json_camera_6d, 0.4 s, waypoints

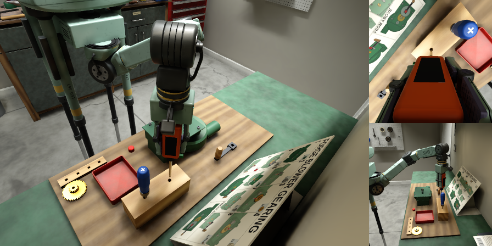R -31 52 505, -6 73 68, -99 -10 2, 41. Camera 623, 8 -73 -68
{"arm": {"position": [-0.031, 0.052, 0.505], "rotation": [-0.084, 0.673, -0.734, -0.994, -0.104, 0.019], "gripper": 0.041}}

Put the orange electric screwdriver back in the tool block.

{"arm": {"position": [-0.034, 0.076, 0.529], "rotation": [-0.076, 0.675, -0.734, -0.995, -0.097, 0.014], "gripper": 0.032}}
